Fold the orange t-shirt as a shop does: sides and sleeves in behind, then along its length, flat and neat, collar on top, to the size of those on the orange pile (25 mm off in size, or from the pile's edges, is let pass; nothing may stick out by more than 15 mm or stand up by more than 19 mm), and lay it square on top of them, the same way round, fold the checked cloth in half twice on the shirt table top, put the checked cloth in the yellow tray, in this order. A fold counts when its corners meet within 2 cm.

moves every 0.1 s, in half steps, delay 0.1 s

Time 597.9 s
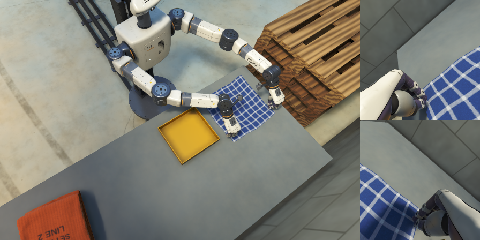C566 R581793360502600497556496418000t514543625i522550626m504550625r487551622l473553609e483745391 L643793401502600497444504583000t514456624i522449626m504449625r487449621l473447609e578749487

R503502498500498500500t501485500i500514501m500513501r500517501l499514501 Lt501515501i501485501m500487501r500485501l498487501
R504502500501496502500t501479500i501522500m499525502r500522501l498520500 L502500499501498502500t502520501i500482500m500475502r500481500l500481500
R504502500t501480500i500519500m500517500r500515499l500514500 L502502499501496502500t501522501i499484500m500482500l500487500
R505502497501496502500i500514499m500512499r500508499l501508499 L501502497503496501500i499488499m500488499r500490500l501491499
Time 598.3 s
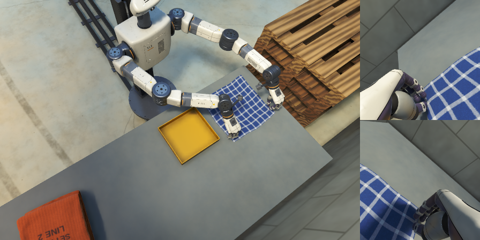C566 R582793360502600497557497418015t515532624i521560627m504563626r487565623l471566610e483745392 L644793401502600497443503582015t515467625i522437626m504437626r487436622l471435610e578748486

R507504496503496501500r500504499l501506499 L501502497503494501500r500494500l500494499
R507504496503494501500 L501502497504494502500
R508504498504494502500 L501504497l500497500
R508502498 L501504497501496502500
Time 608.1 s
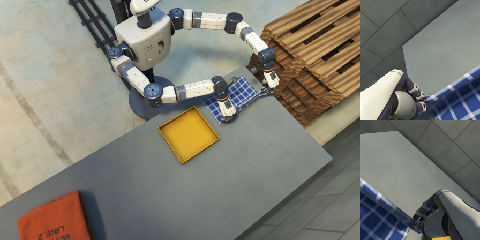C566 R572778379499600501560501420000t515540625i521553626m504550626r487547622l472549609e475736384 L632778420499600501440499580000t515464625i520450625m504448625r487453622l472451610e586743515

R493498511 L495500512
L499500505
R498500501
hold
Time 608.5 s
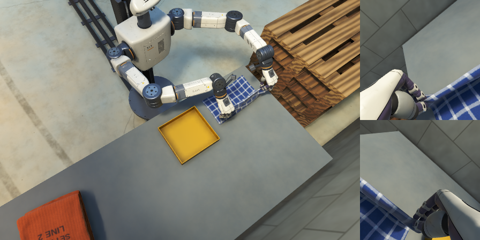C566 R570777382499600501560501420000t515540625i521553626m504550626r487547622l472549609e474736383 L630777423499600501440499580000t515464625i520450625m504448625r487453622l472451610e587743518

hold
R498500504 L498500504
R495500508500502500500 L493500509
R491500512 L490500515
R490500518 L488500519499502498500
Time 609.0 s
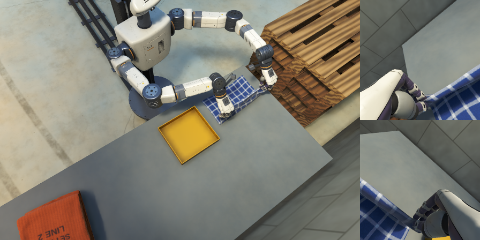C566 R570777383499600501559501419000t515540625i521553626m504550626r487547622l472549609e474736383 L630777424499600501440499580000t515464625i520450625m504448625r487453622l472451610e587743519

R487500522 L484500524
R485500525 L481500527
R482502529e492492495 L480502528
R482506529 L481506527
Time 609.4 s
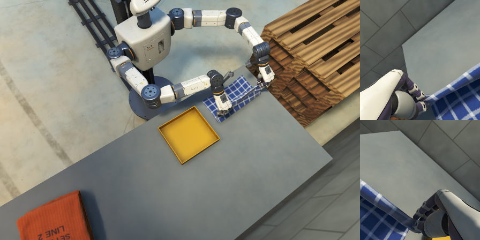C566 R567777387499600501559501419000t515540625i521553626m504550626r487547622l472549609e473736382 L626778429500600500441500581000t515464625i520450625m504448625r487453622l472451610e587743525

R481510527 L481508527500502500500
R481514527500502500500 L481510527e499500531
R483514526e496498498 L482512525e498498532
R483514526e499506498 L483516526
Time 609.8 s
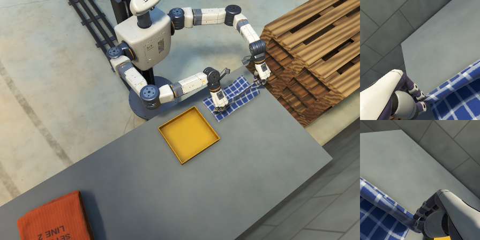C566 R563779393500600501558501419000t515540625i521553626m504550626r487547622l472549609e471735381 L622779434500600500441500581000t515464625i520450625m504448625r487453622l472451610e587744532

R483518526 L483520526501502502500
R484518524501500502500 L485518523
R484522521 L485522523
R484524521500502500500 L485524523
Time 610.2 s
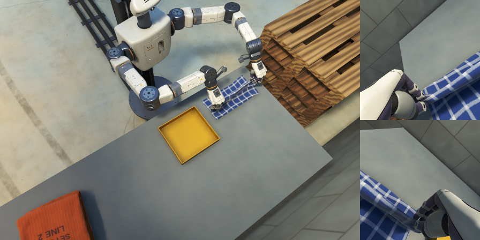C566 R560783398499600501558501419000t515540625i521553626m504550626r487547622l472549609e470737380 L619783439500600500442499582000t515464625i520450625m504448625r487453622l472451610e586745538

R487526522 L487526522
R488526519 L488526519500502500500
R489526516 L489528516
R489530516 L489530516
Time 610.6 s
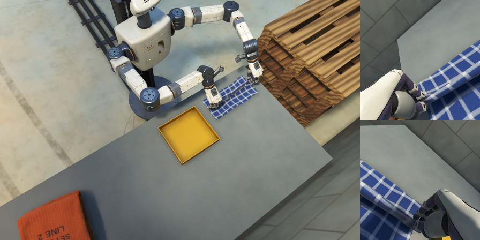C566 R557788402500600501557501418000t515540625i521553626m504550626r487547622l472549609e470740380 L616788443500600500443500582000t515464625i520450625m504448625r487453622l472451610e585747543

R489532513501502502500 L490530515
R491532512 L494530513
R494526510e504504502 L493528509
R495524508e504504502 L495524508500502500500
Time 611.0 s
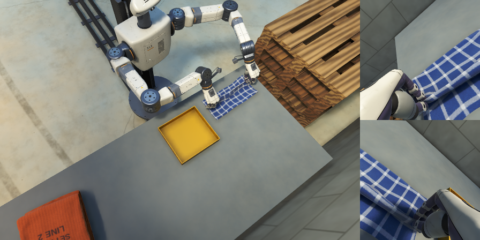C566 R555794405499600501557502418000t515540625i521553626m504550626r487547622l472549609e470743380 L614794446500600501443499582000t515464625i520450625m504448625r487453622l472451610e584749547

R496518505 L496518505
R498514504 L498514504
hold
hold
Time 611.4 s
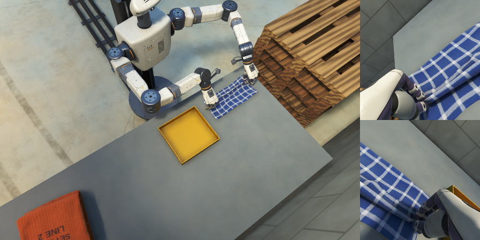C566 R554798406499600501557502418000t515540625i521553626m504550626r487547622l472549609e471744380 L614798447500600501444499583000t515464625i520450625m504448625r487453622l472451610e584750548

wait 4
L500498500
hold
hold
hold
R501498497 L502496496
R503494494 L505494492
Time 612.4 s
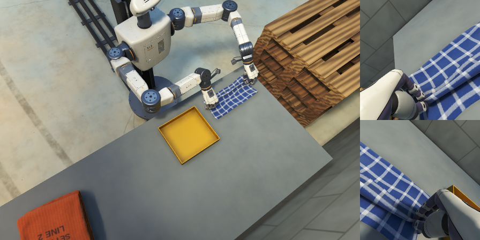C566 R554798406499600501557502418000t515540625i521553626m504550626r487547622l472549609e471744380 L614798447500600501444499583000t515464625i520450625m504448625r487453622l472451610e584750548

R506488487499502498500 L507490489
R509486483 L510486485
R512482481 L512480481
R513478478 L513478478
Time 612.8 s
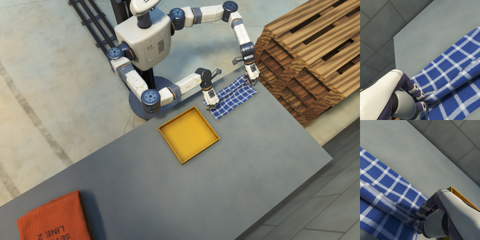C566 R556796404500600501556501417000t515540625i521553626m504550626r487547622l472549609e471743380 L615796445500600501444499583000t515464625i520450625m504448625r487453622l472451610e584749546

R513476478 L515476477
R513474478 L515476477
R513472478 L514472480500498500500e506484475
R512470481499500498500 L513472483
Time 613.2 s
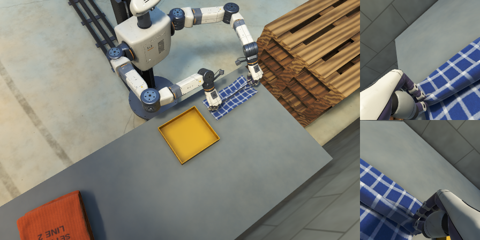C566 R558791399499600501556501417000t515540625i521553626m504550626r487547622l472549609e471741380 L618791440500600501444499583000t515464625i520450625m504448625r487453622l472451610e586748541

R510472482 L513472483
R512472481 L513472483
R514472480 L514472480
R514474480 L514474480
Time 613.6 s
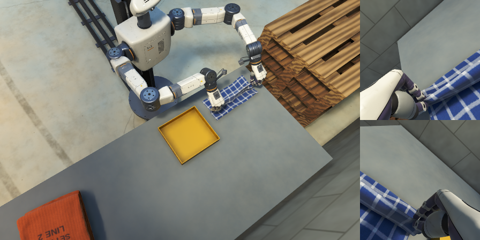C566 R561785396500600501556500417000t515540625i521553626m504550626r487547622l472549609e471739380 L620785437500600501443499582000t515464625i520450625m504448625r487453622l472451610e586746536

R514480480 L515480477
R510488482 L512488481
R501502497e500494500 L501502497
R491514512 L490512515
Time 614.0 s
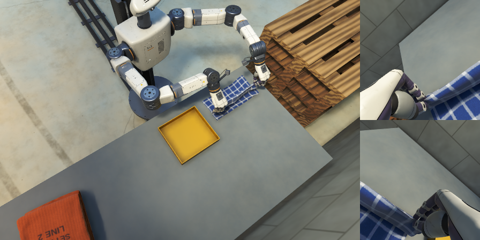C566 R564781392500600501556500417000t515540625i521553626m504550626r487547622l472549609e472737381 L623781432499600501443499582000t515464625i520450625m504448625r487453622l472451610e587744531

R485522523 L485522525
R484524524 L485526525
R486526520 L487528522
R486528520 L488528519
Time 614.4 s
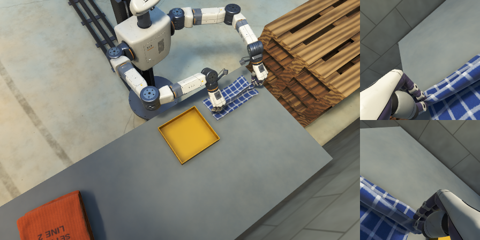C566 R561784395500600500556500417000t515540625i521553626m504550626r487547622l472549609e471738380 L621785436500600501443499582000t515464625i520450625m504448625r487453622l472451610e586746536

R488530519 L488528519
R488530519 L488530519
R489530516 L489530516
R489530513 L489530513
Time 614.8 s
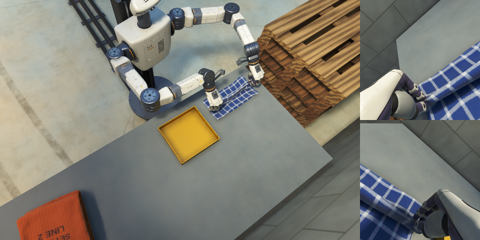C566 R559790399500600500556500417000t515540625i521553626m504550626r487547622l472549609e470741380 L618790440500600501443499582000t515464625i520450625m504448625r487453622l472451610e586748540

R492528510 L493528511
R493524509e500504500 L494524510
R495518508 L495518508
R496512505 L497512506
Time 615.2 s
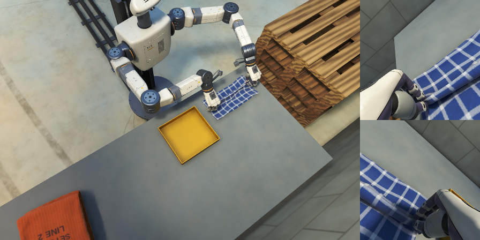C566 R557796401500600501556500417000t515540625i521553626m504550626r487547622l472549609e470744379 L616796442500600501443499582000t515464625i520450625m504448625r487453622l472451610e585750543

R499508503 L499506503
hold
R500502500
hold
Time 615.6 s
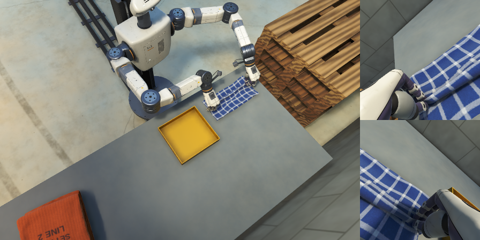C566 R557798402500600501556500417000t515540625i521553626m504550626r487547622l472549609e470744380 L616798443500600501443499582000t515464625i520450625m504448625r487453622l472451610e585750544

hold
Rt501517494i500492497m500496497r500502500l500502501 Lt501481493i500507497m501502498r500498500l499498500
Rt500502498i500503499m499507499r500507500l498510501 L500498500t500495497i501494500m500492500r500492500l498490501
R499500498499498503500t500485499i500516500m499519499r500523500l499521501 L500496500t500511499i501481501m500486500r498474502l499478501
R499498498t499479500i499519500m500521500r500527501l500522500 Lt500518499i500477499m500484500r499473501l500477500
R502496499t499476500i500518500m501516500r500519500 L500496500t500520500i500480499m500486500r501481500
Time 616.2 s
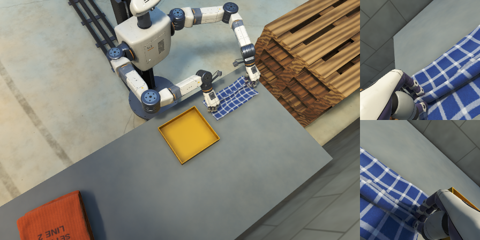C566 R556798402499600500557501418011t515535624i521561626m503561625r487561622l471563611e470744380 L616797443500600501443499582012t515466624i521440626m504438625r486437623l471436611e585750544

Rt500487500m501509500r501509499l501508499 Lt500511500i500490499m500490500r502493498l501493499
Rt500496499i500503499l501505499 Li500497500l501496499
Rt500501500
hold
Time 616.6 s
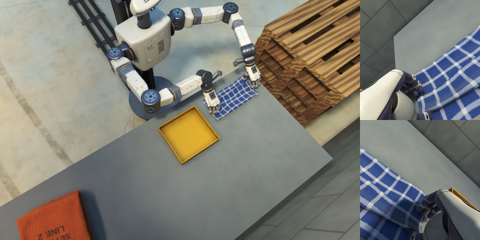C566 R556797402499600500557501418041t515518624i521574625m504574626r488575622l472576609e471744380 L616797443500600501443499582041t515481624i521425625m504426625r488425622l472424609e585750544

hold
R500500500503500501500 L500500500503502501500
R500500500504500502500 L502500499504502502500
R499500498506500503500 L501500497505500504500
R501500497506500503500 L501500497508500505500
